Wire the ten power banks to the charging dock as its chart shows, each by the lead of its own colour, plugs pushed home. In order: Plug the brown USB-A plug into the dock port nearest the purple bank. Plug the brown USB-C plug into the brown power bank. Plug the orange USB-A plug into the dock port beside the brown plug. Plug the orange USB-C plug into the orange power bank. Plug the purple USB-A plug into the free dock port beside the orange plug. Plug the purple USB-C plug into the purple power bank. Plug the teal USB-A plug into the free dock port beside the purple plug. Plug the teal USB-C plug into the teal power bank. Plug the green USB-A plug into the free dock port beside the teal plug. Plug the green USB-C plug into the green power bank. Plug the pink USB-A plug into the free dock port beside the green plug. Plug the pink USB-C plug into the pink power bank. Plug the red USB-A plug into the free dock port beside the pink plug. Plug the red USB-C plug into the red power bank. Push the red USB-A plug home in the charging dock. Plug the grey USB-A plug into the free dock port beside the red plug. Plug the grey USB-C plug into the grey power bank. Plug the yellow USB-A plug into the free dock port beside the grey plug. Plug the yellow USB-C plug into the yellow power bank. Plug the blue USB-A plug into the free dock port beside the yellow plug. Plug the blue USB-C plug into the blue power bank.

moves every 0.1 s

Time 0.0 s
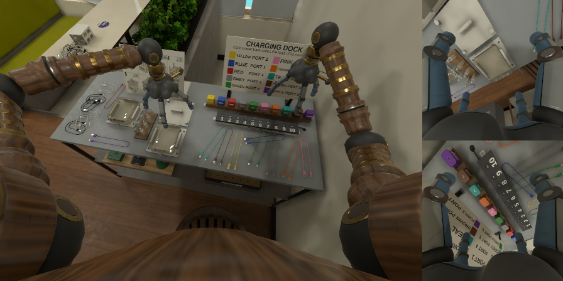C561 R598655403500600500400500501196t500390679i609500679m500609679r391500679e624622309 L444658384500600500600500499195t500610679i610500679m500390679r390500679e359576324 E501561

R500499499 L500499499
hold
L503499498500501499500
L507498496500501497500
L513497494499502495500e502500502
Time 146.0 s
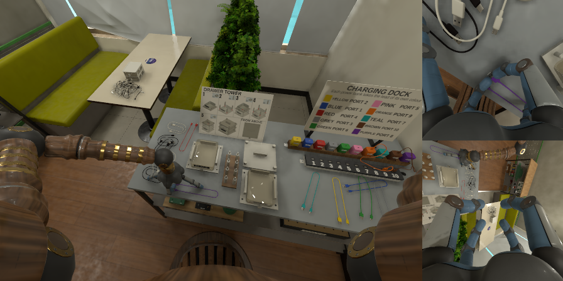C554 R528517377429570500450450571056t500462679i538500679m500538679r462500679e633534318 L448720335500600500517500599011t500514663i646500657m501484662r354500657e359598315 E500554

Li494500505r506500505
Lt500496498i493500506r507500506
Lt500497499
Li494500504r506500505
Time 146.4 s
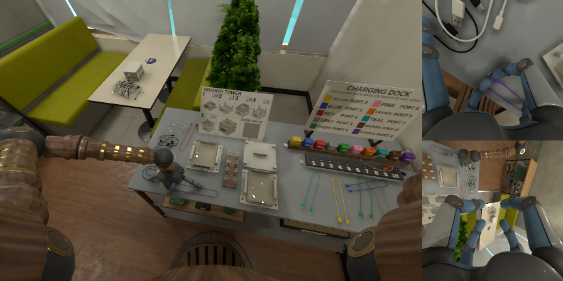C554 R528517377429570500450450571056t500462679i538500679m500538679r462500679e633534318 L448720335500600500517500599010t500514662i639500663m500485662r359500662e359598315 E500554

Li495500503
Lt500497498
hold
L500499499
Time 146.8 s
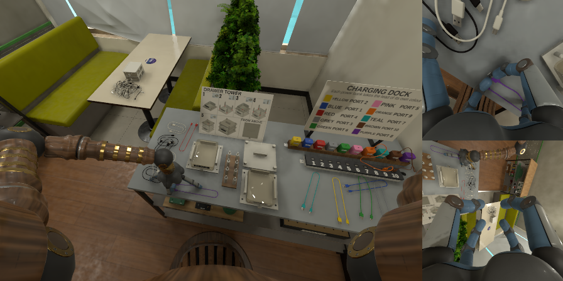C554 R528517377429570500450450571056t500462679i538500679m500538679r462500679e633534318 L448720335500600500517500599010t500514662i636500665m500485662r361500663e359598315 E500554

L500497499
L499495499
L499493499i499500502m500505497r503500502
L500491499t500496498i497500502m500506497r503500502
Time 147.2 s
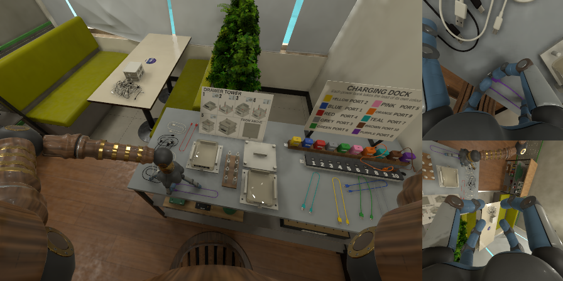C554 R528517377429570500450450571056t500462679i538500679m500538679r462500679e633534318 L448717335500600500517500599009t500514662i636500666m500485662r365500666e358597315 E500554

L500491499t500496497i495500503m500506496r504500503
L500492499i496500502m500507495r505500503
L500494499t500495496i496500503m500509494r505500503
Lt500494496i495500503r504500503
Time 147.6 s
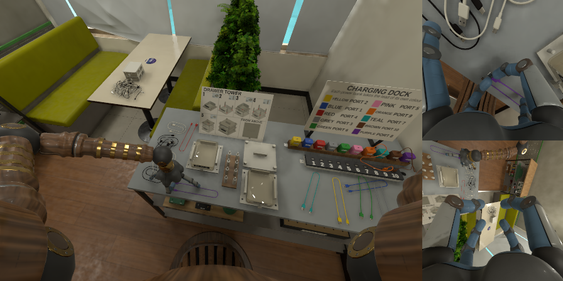C554 R528517377429570500450450571056t500462679i538500679m500538679r462500679e633534318 L448715335500600500517500599009t500513662i630500669m500485662r370500670e358595315 E500554

Li494500504m500510493r505500503
Lt500493495i494500503m500511493r505500503
Li495500503m500512492
L500499499t500494496i494500503m500509494r505500503
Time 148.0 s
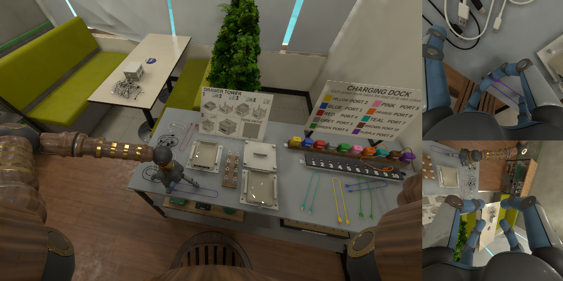C554 R528517377429570500450450571056t500462679i538500679m500538679r462500679e633534318 L448715335500600500517500599009t500513663i623500673m500485663r375500673e358595315 E500554

Lt500496497i493500503m500506496r506500503
Li494500503
Lr504500502
L500497499i498500501r504500502
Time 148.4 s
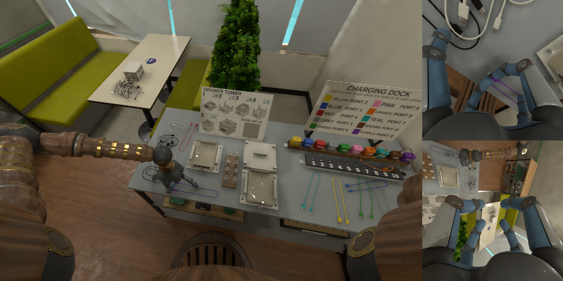C554 R528517377429570500450450571056t500462679i538500679m500538679r462500679e633534318 L448714335500600500517500599009t500513663i617500677m500485663r381500676e358595315 E500554

L500492499
L500483499
L500473499
L499463499
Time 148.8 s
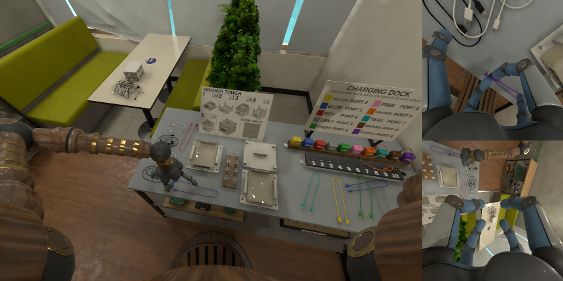C554 R528517377429570500450450571056t500462679i538500679m500538679r462500679e633534318 L448705335500600501517499599009t500513663i616500677m500485663r383500677e357590315 E500554

L500455499t500495497m500507496r501500500
L500450499t500494496m500508494
L500447499t500494495m500510493
L499445499t500493495m500511492
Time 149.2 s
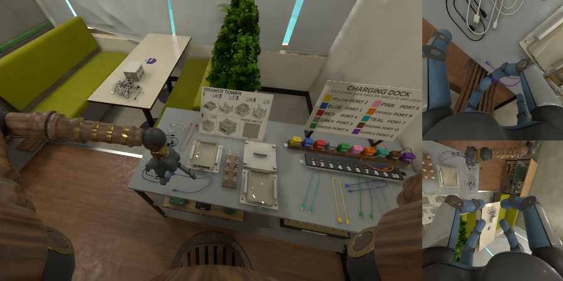C554 R528517377429570500450450571056t500462679i538500679m500538679r462500679e633534318 L448686335500600501517499599009t500513663i616500677m500485663r384500677e353576315 E500554

L500445499t500492494m500513491
L500445499t500491493m500514489
L500444499
L501442500499500498500
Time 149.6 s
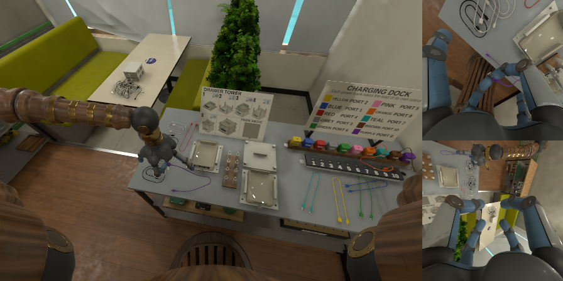C554 R528517377429570500450450571056t500462679i538500679m500538679r462500679e633534318 L448662335500600501517499599009t500513663i616500677m500485663r384500677e351559313 E500554

L501441500499500496500e492463485
L501439501499500495500
L502437502499500494500
L503436502499500493500e490475478
